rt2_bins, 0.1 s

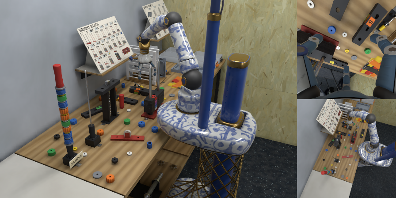R 479 -262 201, 0 -1 -100, -2 -100 1, 120, tips 0 -68 146, 59 34 146, -59 34 147. Base. Camera -357 1341 955, 40 -79 -46, -89 -45 0

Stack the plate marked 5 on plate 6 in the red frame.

0 128 128 128 128 128 128 40 128 128 128 128 128 128 128 128 128 118 121 128
